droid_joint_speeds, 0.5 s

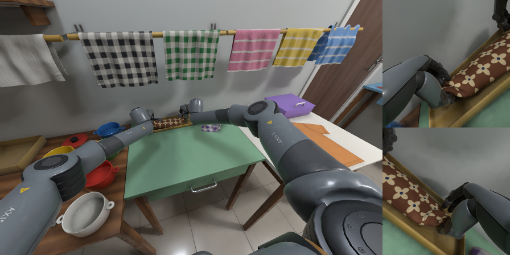R joints 82 41 -108 58 52 -19 71, 825 -192 808, 24 2 -97, 96 11 24, 36, tips 17 18 123, 26 71 124, 6 71 124, -13 40 67. L joints 75 20 -84 46 38 -35 64, 823 23 815, 27 -1 -96, -95 14 -27, 31, tips 17 -23 123, 26 -71 124, 6 -71 124, -13 -41 66. Torso joints 553. Base. Head -17 40. Camera 131 -25 1318, 73 -23 -64, -30 -95 0

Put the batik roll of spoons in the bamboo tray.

[0.01, 0.03, 0.01, 0.04, -0.02, -0.02, 0.01, 0.45, 0.000, -0.008, 0.001, 0.001, 0.009, 0.000, 0.000, 0.010, 0.000, 0.000, 0.000, 0.000, 0.01, 0.03, 0.00, 0.05, -0.01, -0.02, 0.02, 0.54, 0.000, 0.009, 0.000, 0.001, -0.009, 0.000, 0.000, -0.009, 0.000, 0.000, 0.000, 0.000, 0.000, 0.000, 0.000, 0.000, 0.00, 0.00]
